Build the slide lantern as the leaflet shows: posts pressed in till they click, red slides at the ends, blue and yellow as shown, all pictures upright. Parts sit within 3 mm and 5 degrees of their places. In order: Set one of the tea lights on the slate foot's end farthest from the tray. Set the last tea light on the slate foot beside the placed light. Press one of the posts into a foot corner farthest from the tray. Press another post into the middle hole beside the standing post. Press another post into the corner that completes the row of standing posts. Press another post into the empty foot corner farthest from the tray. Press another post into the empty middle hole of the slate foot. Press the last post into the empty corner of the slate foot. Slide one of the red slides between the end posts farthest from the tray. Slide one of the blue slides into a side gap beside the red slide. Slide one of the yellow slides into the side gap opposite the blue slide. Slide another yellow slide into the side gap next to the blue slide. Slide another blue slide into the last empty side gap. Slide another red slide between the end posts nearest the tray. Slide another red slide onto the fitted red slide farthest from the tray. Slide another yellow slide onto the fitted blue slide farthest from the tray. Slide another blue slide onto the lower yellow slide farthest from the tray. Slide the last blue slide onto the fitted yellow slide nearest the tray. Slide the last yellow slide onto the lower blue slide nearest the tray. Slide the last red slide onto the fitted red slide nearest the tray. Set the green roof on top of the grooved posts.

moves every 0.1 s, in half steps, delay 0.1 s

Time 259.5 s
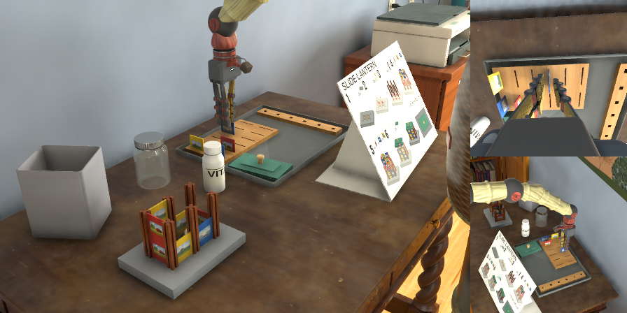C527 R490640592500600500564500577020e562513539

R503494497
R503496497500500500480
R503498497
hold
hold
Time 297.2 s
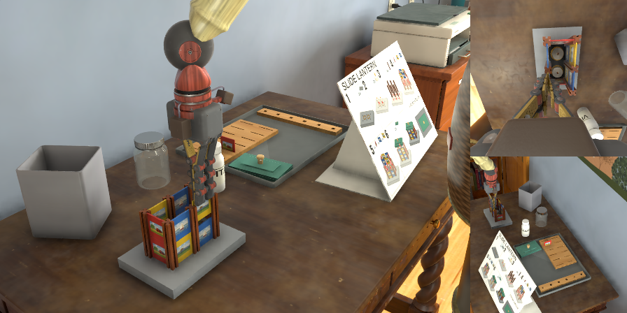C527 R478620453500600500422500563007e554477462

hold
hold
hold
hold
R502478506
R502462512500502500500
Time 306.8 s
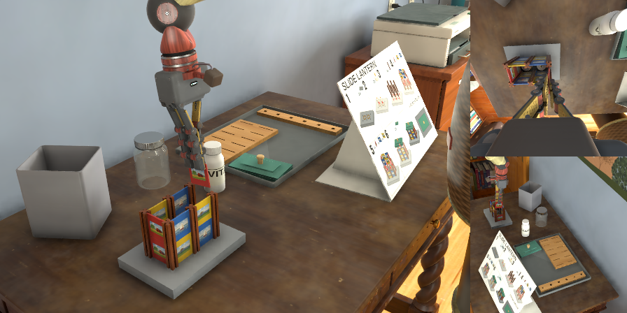C527 R477608464509599492563500577002e553474471

hold
hold
hold
R505496503
hold
R504494505
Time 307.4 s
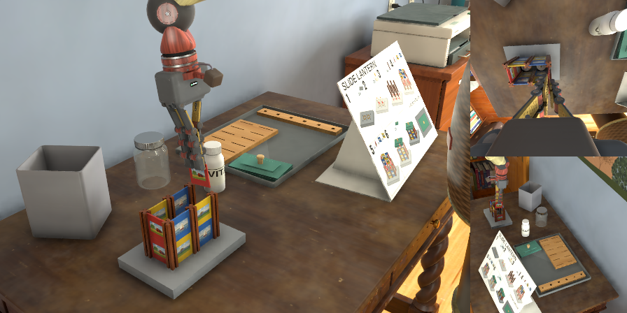C527 R477608464509599492563500577002e553474471

R503494503
hold
hold
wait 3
R501504502500498500500
R501512502
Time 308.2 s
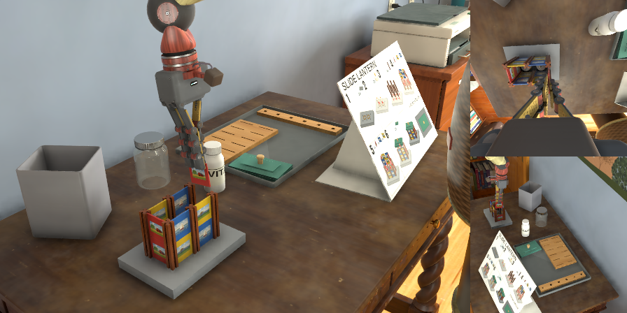C527 R477608464509599492563500577002e553474472

R500510503
R500504503
R503498503502500506500
R507498499508500512500
R510498497512500514500
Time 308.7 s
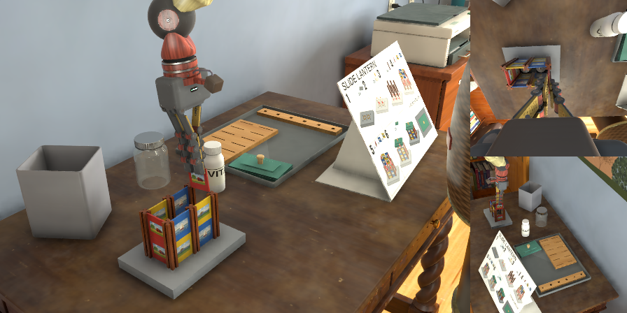C527 R476611464507600494563501578002e553475472

R509500495510500512500
R506506498506500508500
R506510500
R504508502
hold
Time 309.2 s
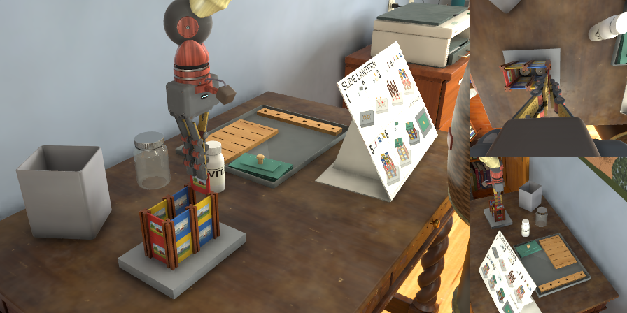C527 R477613463500600500563500578002e555472468

hold
hold
R506508500
R504524502
R503532500
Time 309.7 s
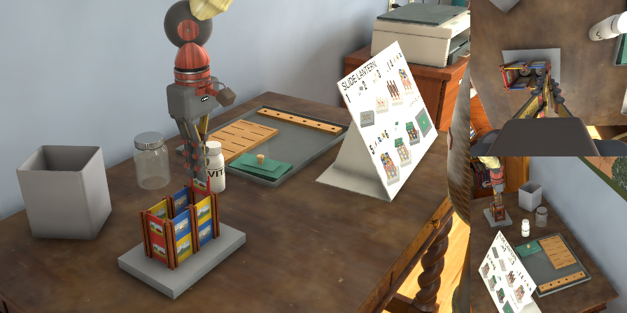C527 R478615463500600500563500578002e555473468

R503526500
R503512500
hold
hold
hold
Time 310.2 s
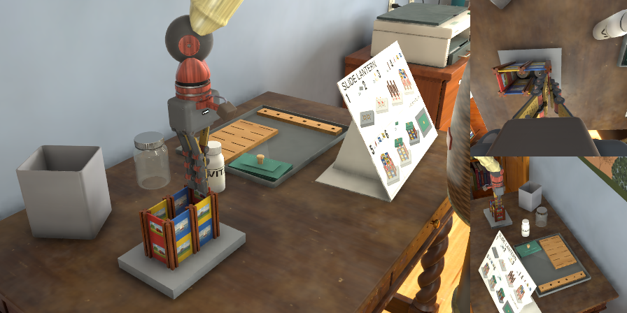C527 R478620463500600500563500578002e553477468

hold
R501498502500500500514
hold
hold
R504494502
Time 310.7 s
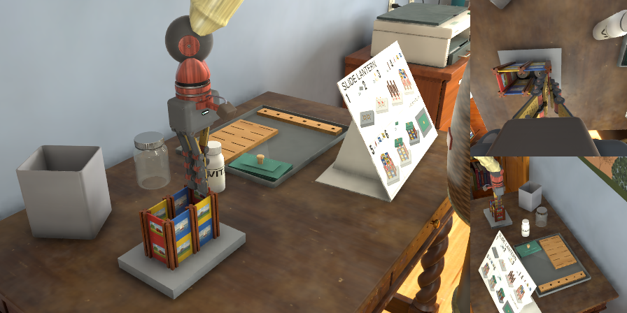C527 R477620463500600500563500578002e553477468

hold
hold
hold
hold
hold
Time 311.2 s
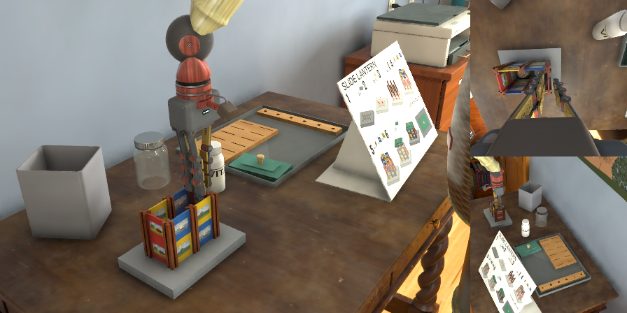C527 R478620463500600500563500578020e553477468

hold
R504480505
R506464510500498500522
R512460524500488500500
R521468537499476498500
R526480549500468500500
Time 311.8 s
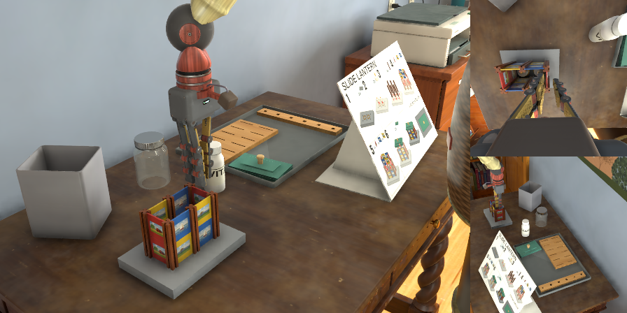C527 R479615465500600500560500580020e555473469

R525488555500462500500
R531496558500460500500
R529496559500462500500
R531496561500462500500
R531496561500462500500
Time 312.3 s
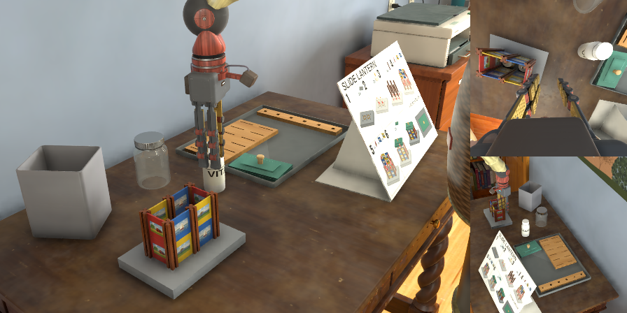C527 R485613480500600500530501595042e559468478

R531496561500462500500
R531496561500462500500
R528496560500462500500
R529498559501462502500
R531498561501462502500
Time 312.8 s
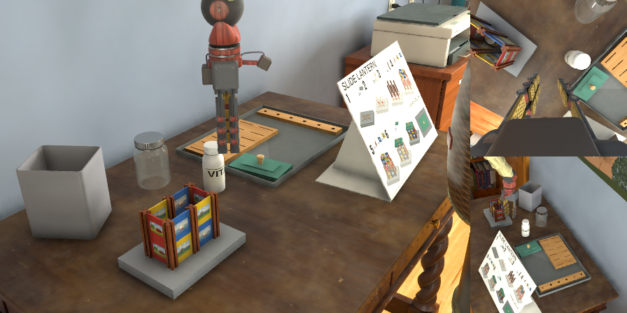C527 R492613496500600499495501600042e562465487

R531496561502462499500
R531496561502462499500
R531496561500462500500
R531496561500462500500
R528496560501460502500
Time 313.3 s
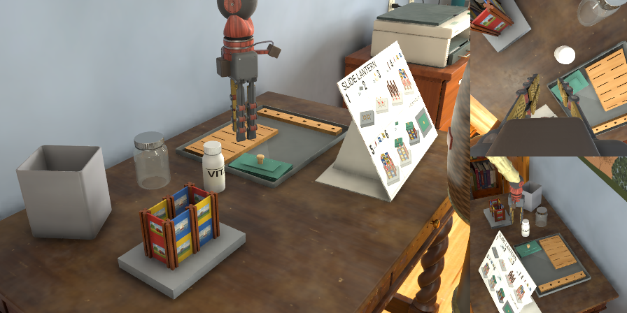C527 R500613512500600499460501592042e566463496

R528496560501460502500
R529498559500462500500
R529500556500462500500
R528506555500462500500
R526514549501464502500
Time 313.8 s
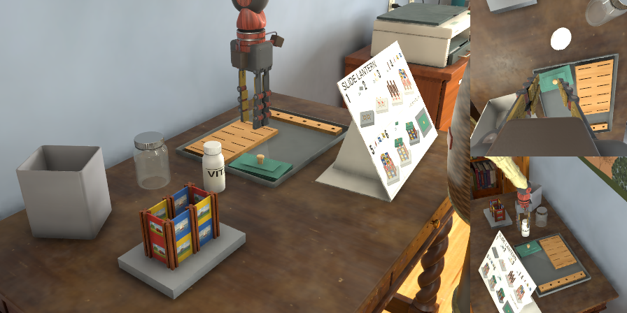C527 R507613528500600499430500572042e569462505

R522530542502468499500
R517560530502480499500
R510586521
R508588509
R503568503
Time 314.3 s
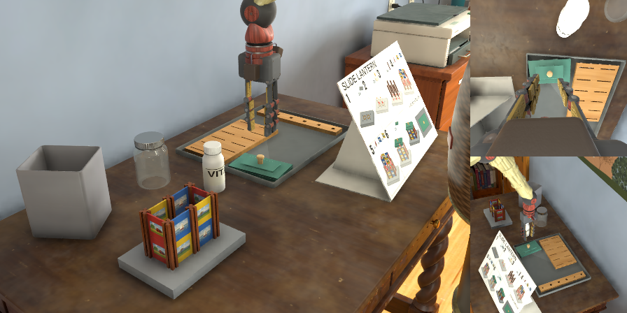C527 R511626538501600499416501554042e567472513

R502542499
R503522497
R503508497
hold
hold
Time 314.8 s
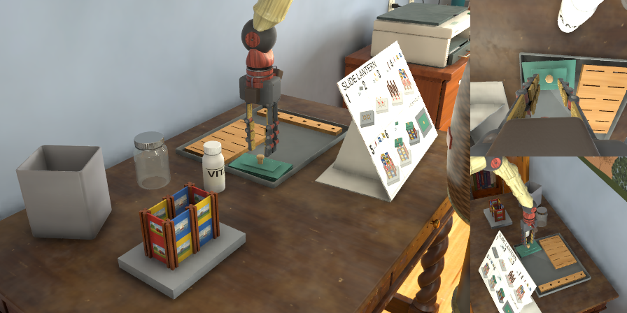C527 R512638538500600500416500554042e564480515

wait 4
R502496499
hold
hold
R502498499
hold
R502498499
R500506500
R499516498
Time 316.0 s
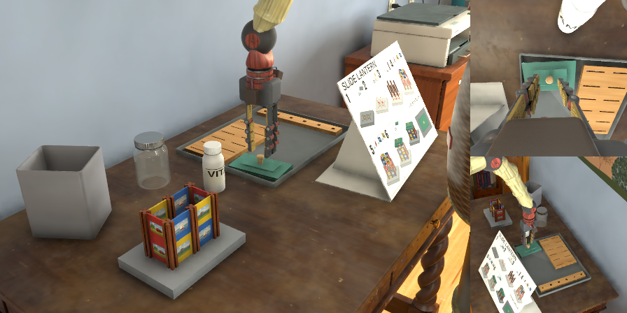C527 R511638538500600500416500554042e563481514

R500526497
R500530497
R502524499
R501512502
hold
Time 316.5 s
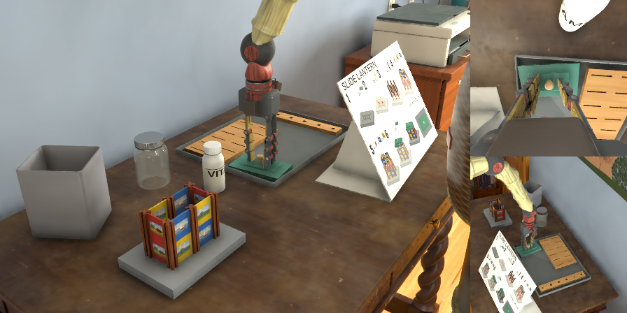C527 R510645538500600500416500554042e561486515

R504498499
R503498497500500500460
R502498499500500500460
R502496499500500500460
R503496500
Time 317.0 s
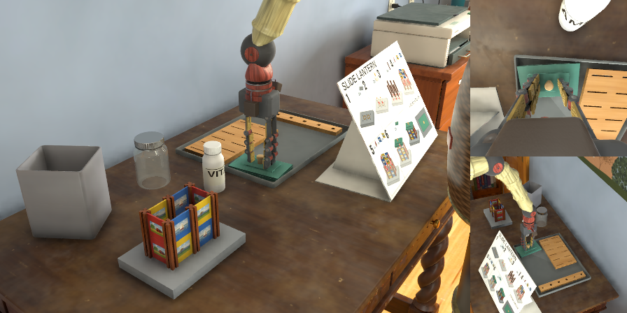C527 R511646538500600500416500554042e561487515

hold
R503498500501500502464
hold
R502496499
hold
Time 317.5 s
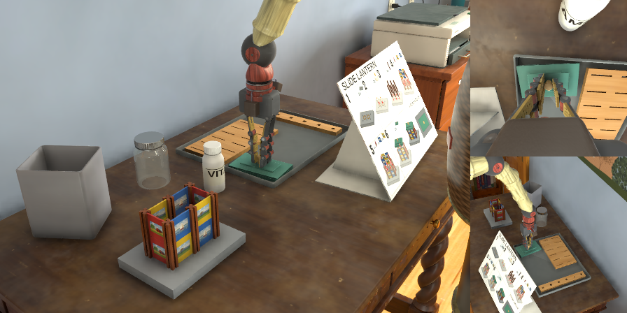C527 R511646538500600500416500554018e561487515

hold
hold
hold
R503480500
R503460500
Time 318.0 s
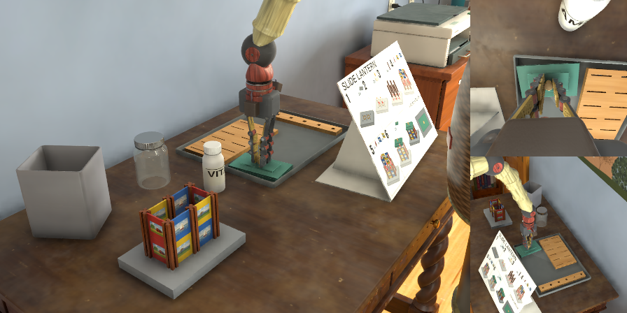C527 R511646538500600500416499555017e561487515

R502430499
R502408499
R499394498
R499392496499500498500
R490398482
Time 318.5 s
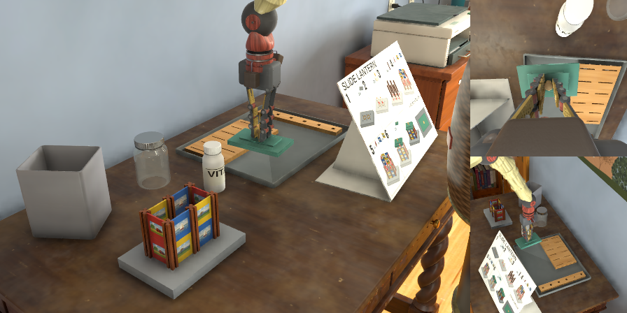C527 R511625537499600501416499554017e567472512

R483408467499504498500
R479432460499518498500
R478456458499530498500
R477476454500536500500
R474482451500538500500
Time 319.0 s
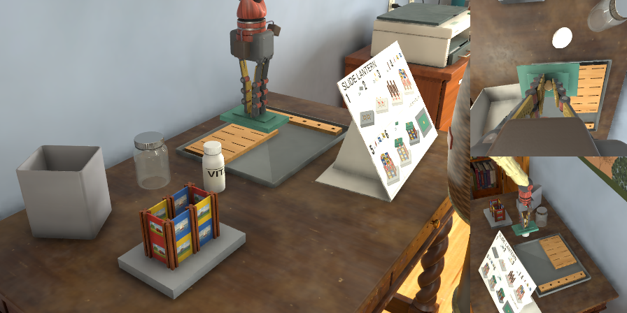C527 R506607528500600500425500567017e571459505

R473488444500538500500
R471492438498536501500
R471494435498536501500
R470496437498536501500
R468496438500538500500
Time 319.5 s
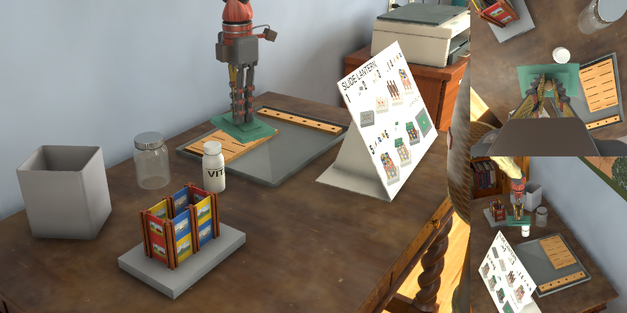C527 R498605512500600500453500588017e568459496

R468496438500538500500
R470496437498536501500
R470496437498536501500
R470496437498536501500
R470496437498536501500
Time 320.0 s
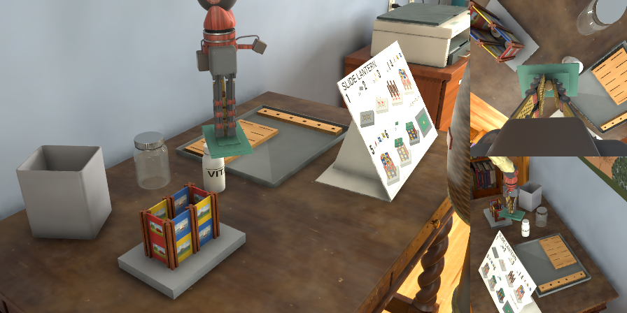C527 R489605495500600500485500599017e564461486

R470496437500538500500
R468496438500538500500
R468496438498536501500
R470494437498536501500
R471496438498536501500
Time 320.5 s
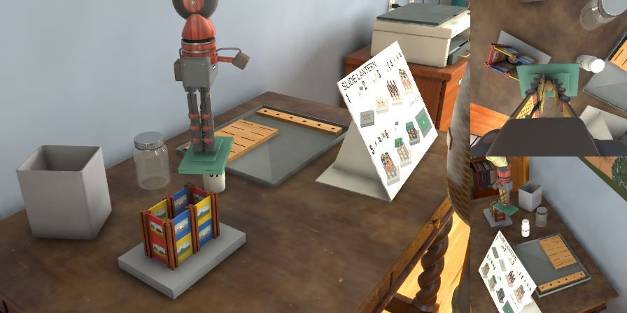C527 R480605477500600500519500598017e559465477

R468494438498536501500
R470496437500538500500
R471496438500538500500
R475502443498536501500
R477508451498532501500
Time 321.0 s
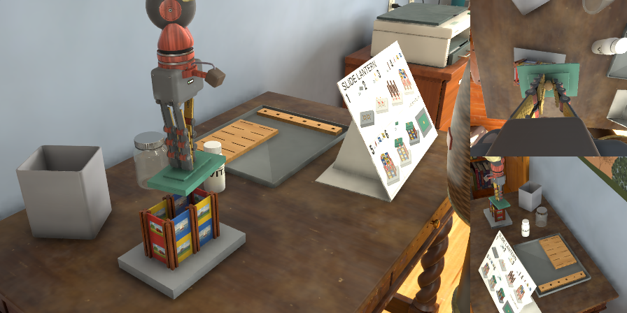C527 R471605460500600500552500586017e555471467

R483520465498524501500
R489530475498512501500
R497528487
R499518496
R501504502
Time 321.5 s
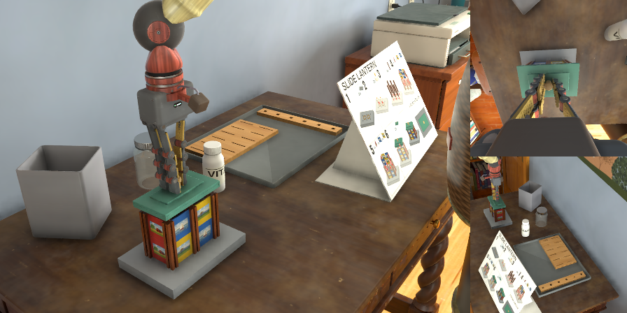C527 R467612452500600500563500577017e551479463

R504498502
hold
hold
hold
hold
R503496503500502500500
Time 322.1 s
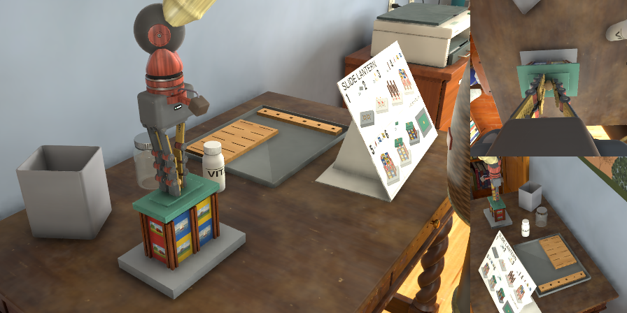C527 R467613452500600499563501577017e551480462

R504494505
hold
hold
hold
hold
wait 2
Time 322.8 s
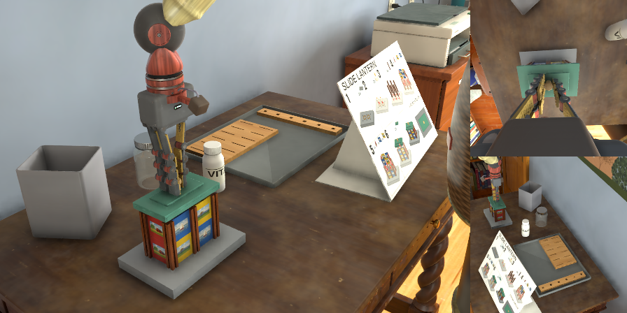C527 R467613452500600500564500577017e551480463

R503502500500498500500
R504506499
R504510499500498500500
R503510500
R504510502
R504510502
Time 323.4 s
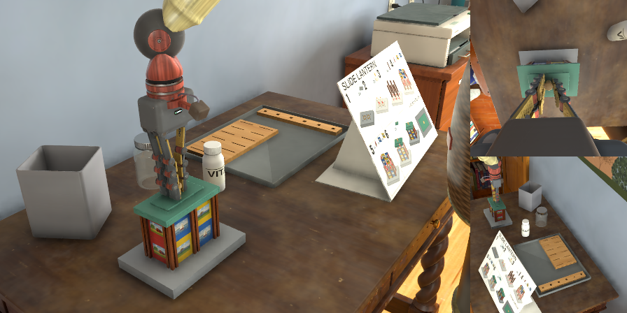C527 R467615452500600500563500578017e550482462

hold
hold
R507508502
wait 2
R507500502
R507490502
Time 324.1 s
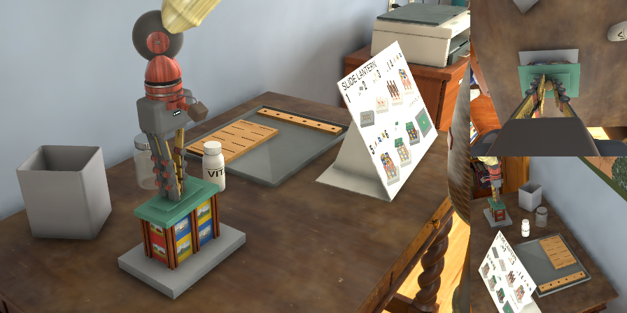C527 R466616452500600500563500578017e550483462

R507484502
R504478502
hold
hold
hold
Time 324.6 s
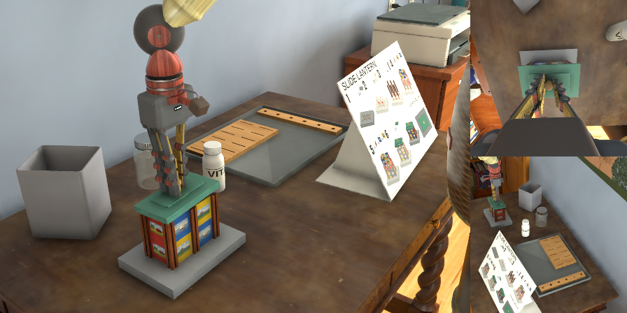C527 R467613452500600500563500578017e551480462

hold
R504494502
R504494502
hold
hold
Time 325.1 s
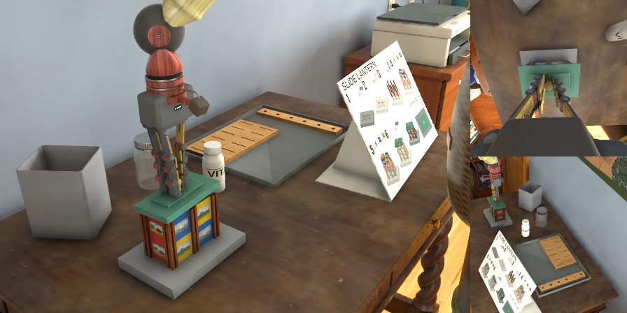C527 R467613452500600500563500578017e551480462

R503498500501500504500
R504500499502502509500
R504504499502502509500
R504508499500500506500
R504514502
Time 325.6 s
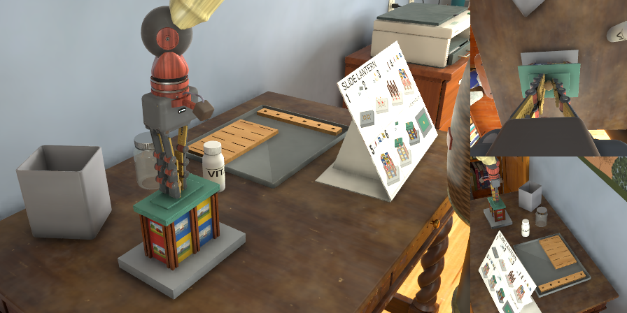C527 R467614452495600501563502577017e552479462

R503512503
hold
R504504502
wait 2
R504496502
R504486502
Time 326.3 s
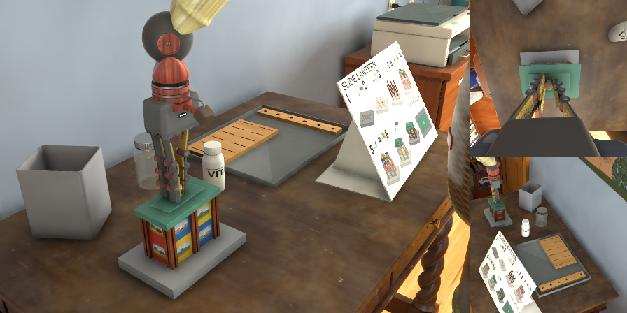C527 R467616452496600501563502577017e552480462

R504480502
R504476502
hold
hold
hold
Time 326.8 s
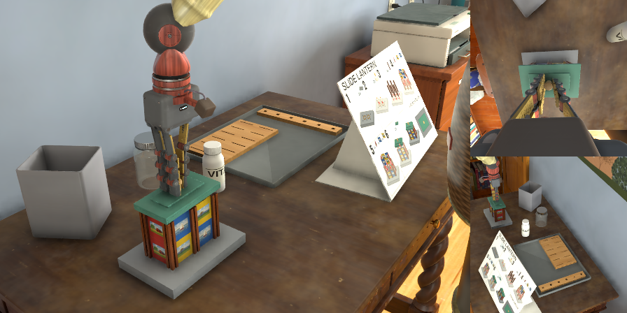C527 R467613452495600500563503577017e553477462

hold
R501494502
hold
hold
hold
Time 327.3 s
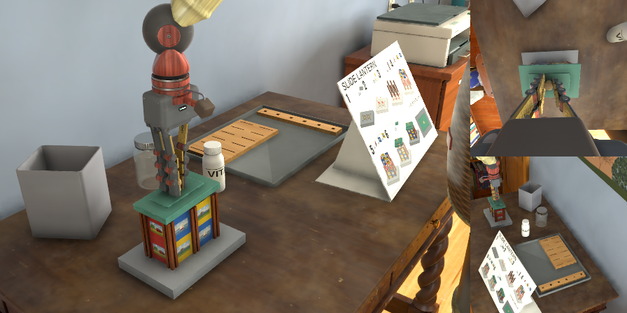C527 R467613452495600500563503577017e553478462

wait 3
R503500500
R504506499
R504510499
R503510500
R503508503
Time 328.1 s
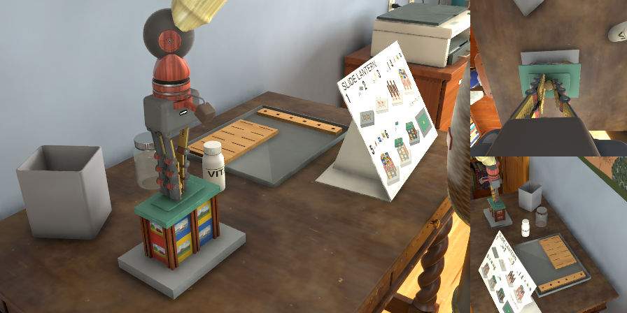C527 R467615451495600500563503577017e552479462

R504506502
R504506502
hold
hold
R504496502
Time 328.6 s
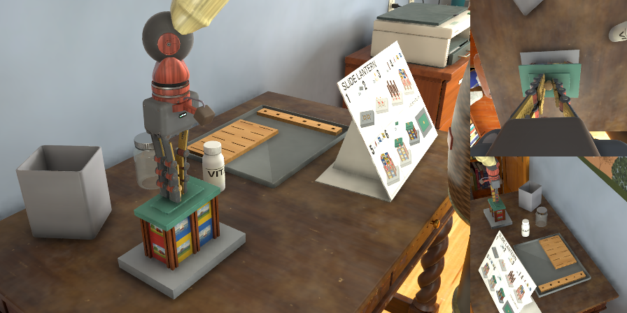C527 R467616451495600501563502577017e552480462

R504486502
R504480502
R504478502
R504484502
hold
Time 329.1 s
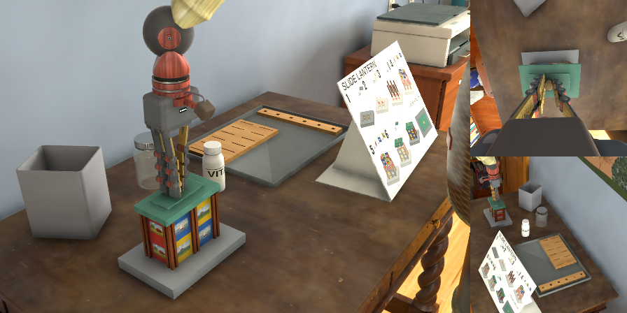C527 R467613452495600500563503577017e553478462

hold
hold
hold
hold
hold
R504498502497498503500
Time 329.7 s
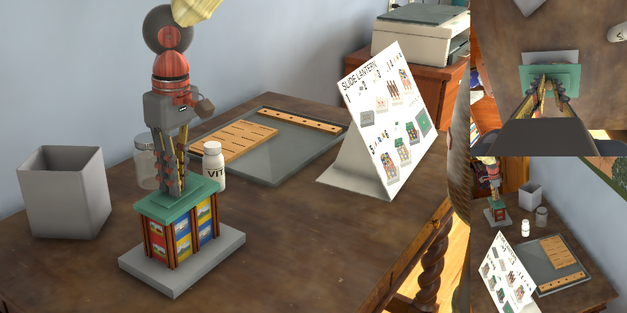C527 R467613451495600500563503577017e553478462

R504502502495498504500
R505506503
R504508502
R504512502
R503510500
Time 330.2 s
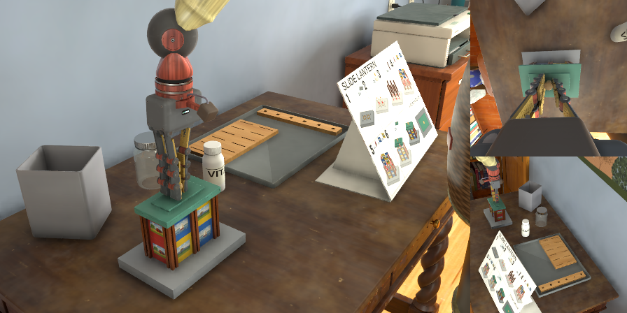C527 R467616452493600498562505578017e553478463

hold
R501498502
hold
hold
R503498500500500500523
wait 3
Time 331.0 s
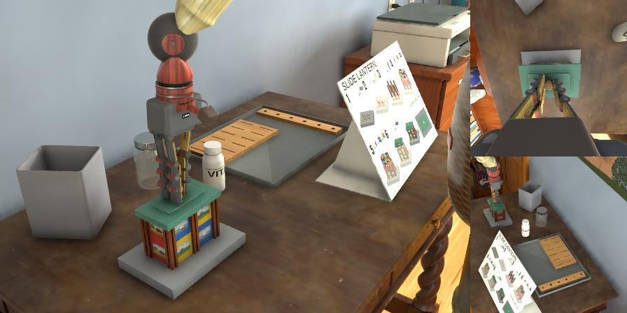C527 R467617452493600498562506578017e552479463

hold
hold
hold
hold
hold
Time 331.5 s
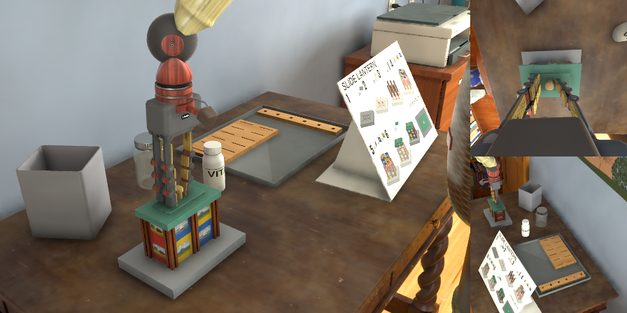C527 R467617451494600498562505578039e552479462

hold
hold
R503482503
R503462503498500501540
R503430500500500503540
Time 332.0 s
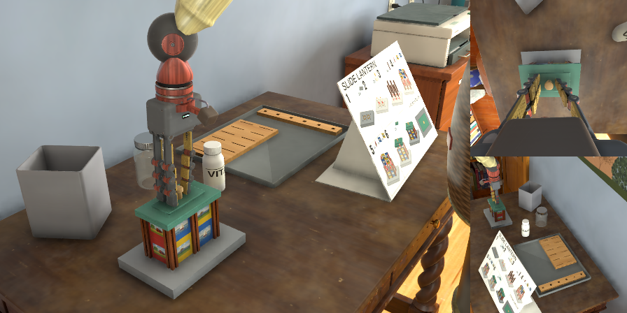C527 R468616452494600498562505578040e552479463

R512410495500500500540
R529406478500500500540
R550420463500500500540
R568442447502500499540
R574462442500500497540
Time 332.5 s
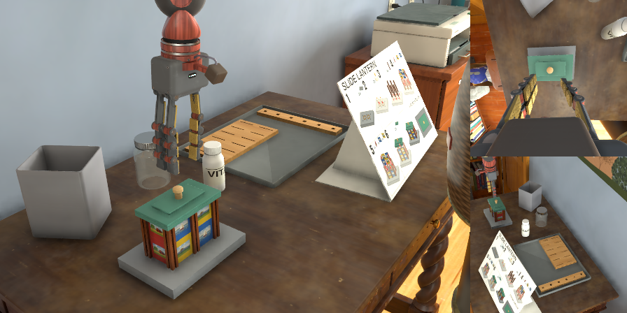C527 R473596448492600498562507578060e561462461

R567476449500500497540
R551480462499500498540
R537486476499500498540
R521490488499500498537
R509492495
